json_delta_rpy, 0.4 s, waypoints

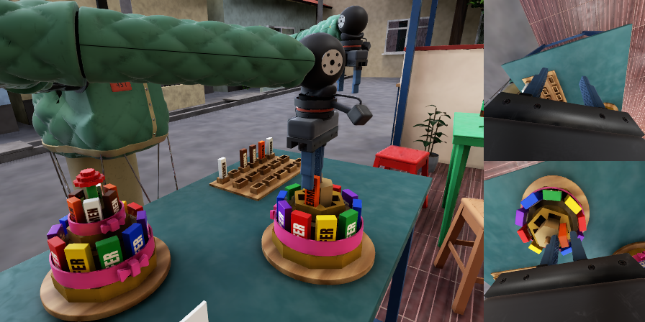R 861 -133 166, 0 0 -100, -4 -100 0, 23. L 749 424 266, 0 0 -100, 85 -53 0, 62. Base. Camera 1057 -616 391, -56 76 -34, 81 58 -4

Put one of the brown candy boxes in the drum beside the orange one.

{"right": {"position": {"x": -1.5, "y": 1.9, "z": 25.8}, "rotation": {"roll": 0.0, "pitch": 0.0, "yaw": 1.5}}, "left": {"position": {"x": -0.2, "y": 0.1, "z": 0.2}, "rotation": {"roll": 0.0, "pitch": -0.1, "yaw": 0.0}}}
